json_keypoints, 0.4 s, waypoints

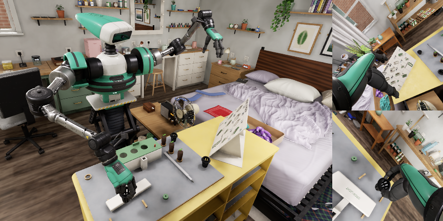R 645 -227 950, 1 -1 -100, 96 29 1, 33, tips 15 22 124, 24 69 126, 7 72 126, -10 40 58, -21 40 53. L 369 469 1358, 0 0 -100, -100 0 0, 96, tips 15 12 123, 24 -105 124, 6 -106 125, -10 -40 66, -21 -39 59. Base. Camera 1116 -424 1583, -69 54 -48, 59 80 6
{"right": {"points": [644.2, -226.1, 1070.3, 620.0, -234.6, 950.2, 670.6, -219.1, 950.5], "thumb": [14.7, 22.1, 124.1], "index": [24.2, 68.5, 125.6], "middle": [6.6, 71.6, 125.5], "ring": [-9.6, 40.4, 58.2], "little": [-21.2, 39.9, 52.5]}, "left": {"points": [368.5, 468.8, 1478.3, 310.9, 469.0, 1358.1, 426.9, 468.9, 1358.5], "thumb": [15.1, 12.3, 123.0], "index": [23.9, -105.4, 124.4], "middle": [5.9, -106.2, 125.3], "ring": [-9.8, -39.8, 65.9], "little": [-20.9, -38.5, 59.2]}, "base": [0.0, 0.0, 0.000]}

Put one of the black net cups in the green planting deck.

{"right": {"points": [562.9, -191.5, 1098.4, 545.0, -199.1, 978.5, 580.2, -185.2, 978.3], "thumb": [16.7, 36.7, 120.8], "index": [23.1, 60.7, 123.8], "middle": [6.4, 62.5, 122.6], "ring": [-9.6, 41.4, 56.2], "little": [-20.8, 40.1, 52.3]}, "left": {"points": [368.3, 468.6, 1478.3, 310.7, 468.9, 1358.1, 426.7, 468.8, 1358.6], "thumb": [15.0, 12.0, 123.1], "index": [23.1, -105.7, 124.2], "middle": [6.0, -106.2, 125.3], "ring": [-9.9, -39.8, 65.6], "little": [-21.2, -38.7, 59.6]}, "base": [0.0, 0.1, 0.000]}
